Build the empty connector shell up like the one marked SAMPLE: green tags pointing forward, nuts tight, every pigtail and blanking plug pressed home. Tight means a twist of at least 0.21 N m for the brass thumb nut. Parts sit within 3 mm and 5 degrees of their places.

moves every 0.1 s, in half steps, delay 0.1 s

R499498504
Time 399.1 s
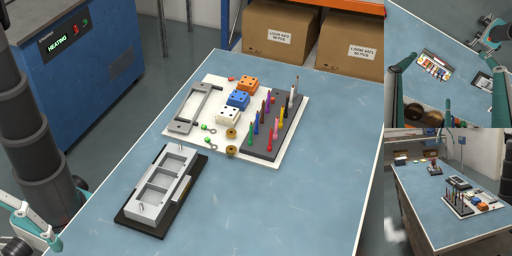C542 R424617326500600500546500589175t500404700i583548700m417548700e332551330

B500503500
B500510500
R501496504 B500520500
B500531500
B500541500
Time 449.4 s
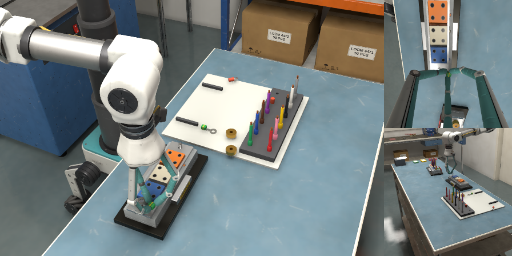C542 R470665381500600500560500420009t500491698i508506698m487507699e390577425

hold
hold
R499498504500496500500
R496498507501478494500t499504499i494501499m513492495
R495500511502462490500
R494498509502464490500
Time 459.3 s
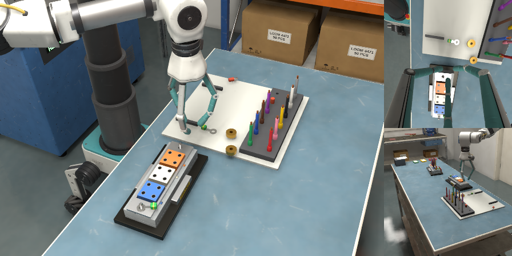C542 R489661431500600500580500440031t500478700i519511700m481511699e397583427

R465496415500378500500
R465496415500378500500
R466494413500378500500
R466494413500378500500
R466494413500378500500
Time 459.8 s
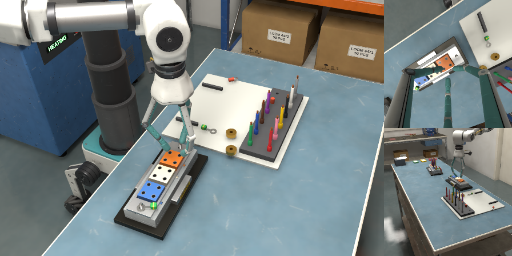C542 R482660414500600500599500516031t500478700i519511700m481511699e392575423

R465494415500378500500e485462486
R465496415500378500500
R465496415499380498500
R465504415499382498500
R467514424498392500500
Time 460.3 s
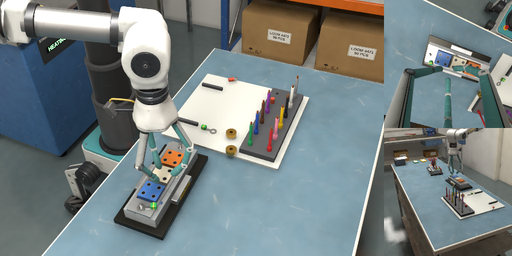C542 R475660395500600501549500587031t500478700i519511700m481511699e389567421

R476528445498424500500
R489534470
R496528491500486500500
R500518502
R499508504
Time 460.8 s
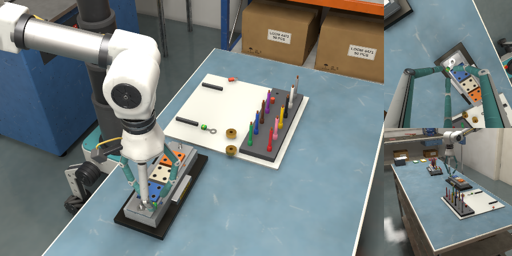C542 R471666384500600501501499600031t500478700i519511700m481511699e389568421

hold
hold
hold
R497510503498500500500t500503500i497498500m502499500
R497520503t500505500i495497500m504498500
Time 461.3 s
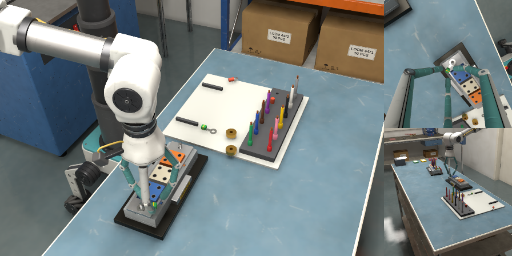C542 R471667384500600500500500600030t500479700i518510700m481511699e390568421

R497520503t500505500i495497500m504498500
Rt500505500i495497500m504498500
Rt500505500i495497500m504498500
R499498504t500505500i495497500m504498500
Rt500505500i495497500m504498500
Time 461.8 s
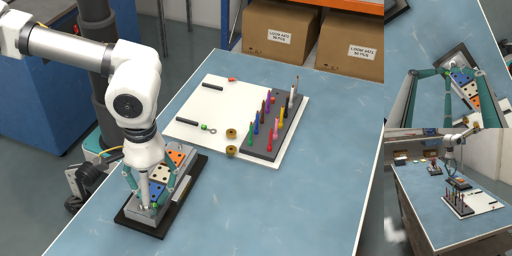C542 R471670384500600500500500600014t500487700i511506700m487508700e390569421

R499494504t500502499i497499499m502499499
R499476504t500506497i492495496m507495497
R500454502500504500500t500509496i488493494m511493495
R500438500500522500500t500508497i489493495
R499438498500540500500
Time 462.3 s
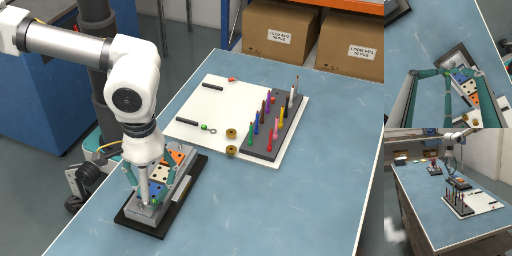C542 R471666384500600500502500600011t500488699i509506699m488507699e389568421

R500462492500558500500i491493496
R499488487500564500500
R498516489500548500500
R499528496500526500500
R498528501
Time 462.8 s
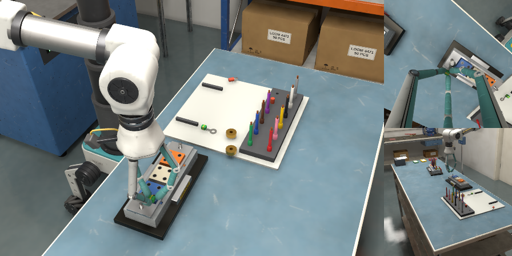C542 R471662382500600500538500592011t500488699i509506699m489507699e389567421

R500518502
R498508501
hold
hold
hold
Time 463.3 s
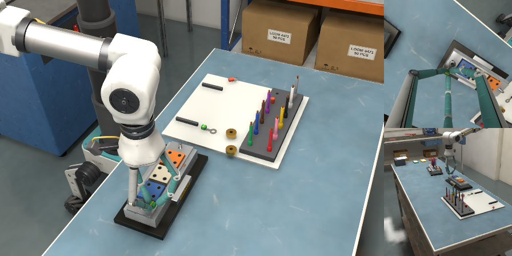C542 R470666382500600500540500592011t500488699i509506699m489507699e390569421

hold
R497498503505496497500
R495498503512492495500
hold
R498498501507494498500
R499500504
R499504504
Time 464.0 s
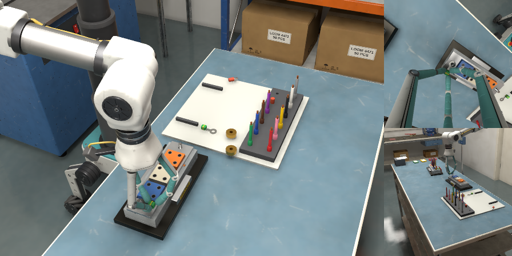C542 R470666382502600505536494593011t500488699i509506699m489507699e390569421

R499508504
R497510503
R500510502
R499510504
R499510504
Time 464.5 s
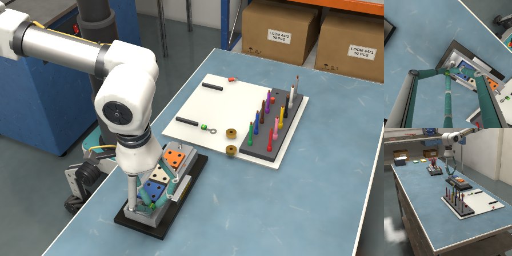C542 R470668382502600506535494593011t500488699i509506699m489507699e390570421

R499510504
hold
hold
hold
Rt500505498i493494497m507495497
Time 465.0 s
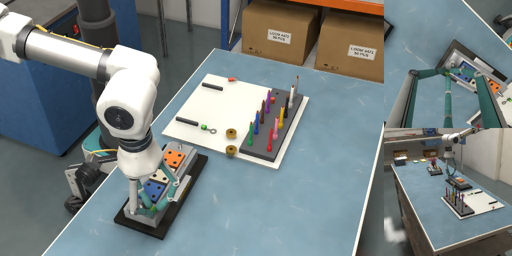C542 R470670382502600506535494593011t500488699i509506699m489507699e391571422

Rt500502499i498498499m502498499
Rt500499500i501500500m499500500
Rt500499500i501501500m499501500
Rt500498500i501501500m499501500
Rt500498500i502501500m498501500
Rt500494500i506504500m495503500
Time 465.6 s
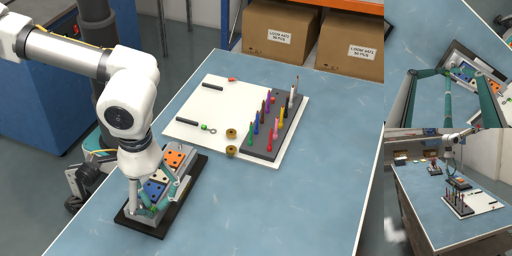C542 R470670382502600505535494593016t500486699i512507699m486509699e391571422

Rt500491501i507504500
hold
Rt500498500
R499492504500502500500m499500500
R499472506500506500500t500501500i501500500e498482493
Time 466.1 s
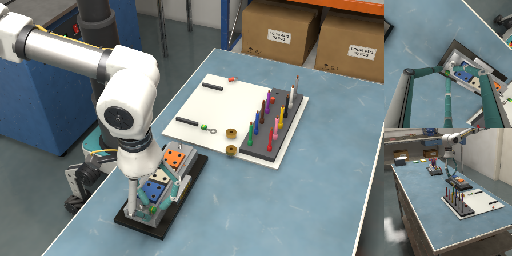C542 R470670382502600506536494593030t500478699i518511700m482511699e391571422

R503448513500518502500e489476493
R512436536500550502500
R522442563501584504500
R529464583501610506500
R534484595500620508500
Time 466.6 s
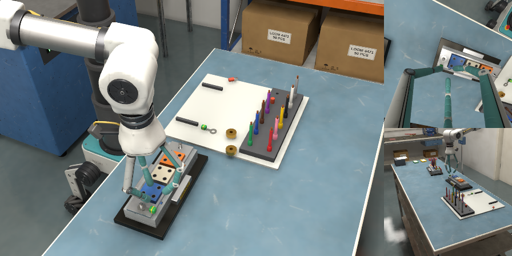C542 R472661388502600505564495577031t500478699i519511700m481511699e388567421

R537498600501622506500
R539504602501622506500
R536506604501624504500
R536506604501624504500e519534513
R536506604499624504500e523536514
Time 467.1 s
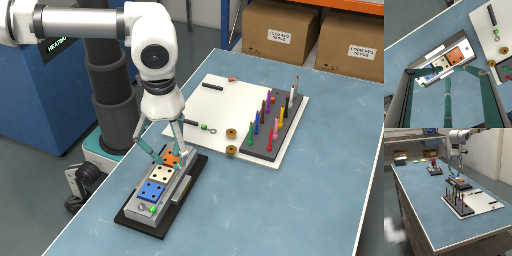C542 R480661409501600503600499498031t500478699i519511700m481511699e390572422

R537504602499624504500
R537506602499624504500
R537506602499624504500
R537506602500624502500
R537506602500624502500
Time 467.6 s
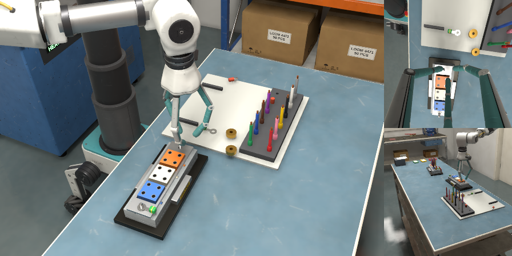C542 R489663432500600502552501415031t500478699i519511700m481511699e398584428

R537508602498622501500
R535514601498620501500
R533532592498612501500e538568557
R528550581498598501500e529564557
R518562554500566500500
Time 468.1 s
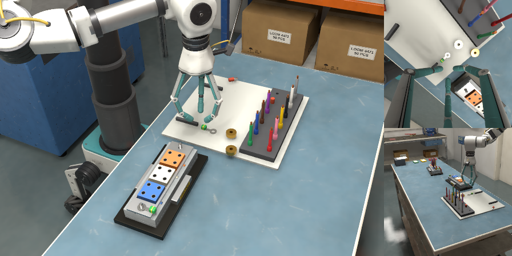C542 R496667450500600501477500403031t500478699i519511700m481511699e405596437

R509560529
R502542509
R499524504
R500508502498500500500
R500502502
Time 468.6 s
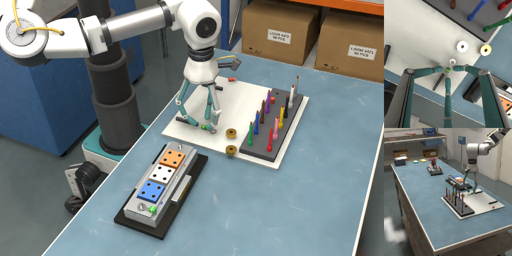C542 R498677455500600501457501410031t500478699i519511700m481511699e407603444

R500500502
hold
hold
R498510501t500505500i495498500m504498500
R498520501500502500500
R498522501t500505500i495498500m504498500
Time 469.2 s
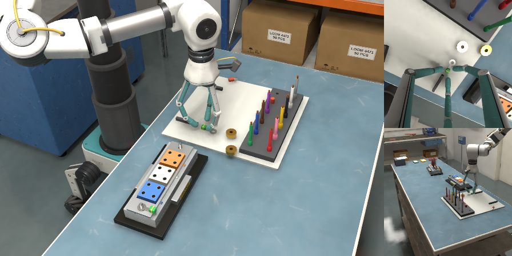C542 R498679455500600500456500410023t500482699i515509700m484510699e407604444

Rt500505500i496497500m504498500
Rt500505500i496497500m504498500
Rt500505500i496497500m504498500
Rt500505500i495497500m504497500
R499496504498498500500t500502499i496497498m503498499
R498482501498490500500t500506497i491494496m508495496
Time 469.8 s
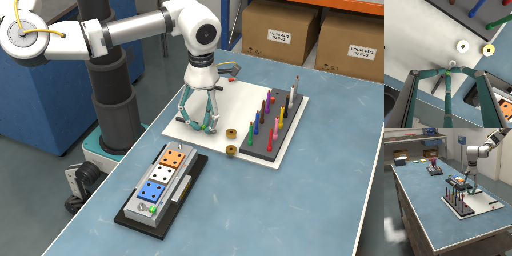C542 R498681455500600500456500410013t500489700i512507700m488508700e407605445

R497464497500474500500t500508496i489493495m511493495
R497456487500442500500t500508497i490494496m510494496
R493458478500412500500i489494496
R492466473500390500500e493442451
R489470469502384500500e492440451
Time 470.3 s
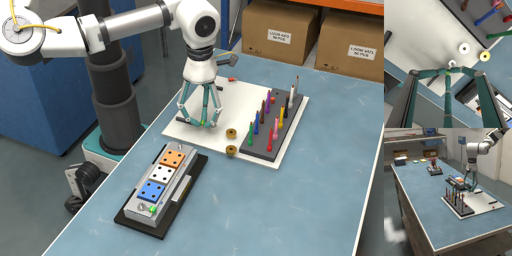C542 R497674452500600500491500400011t500489699i511506700m489507699e406598438

R489472469502382500500e493442455
R490474467502380500500e491446461
R490474467500380500500e490450465
R490474465500380500500e492450467
R490476465500380500500
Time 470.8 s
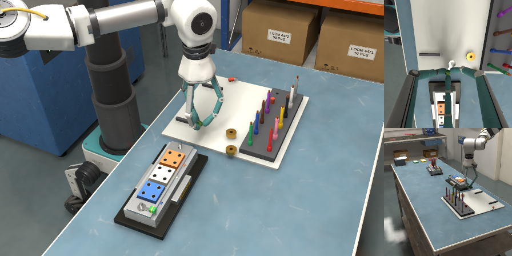C542 R495669446500600500564500423011t500489699i511506700m489507699e405588431

R490476465500380500500
R490476465500380500500
R488476464500380500500
R488476464500380500500
R488478464500382500500
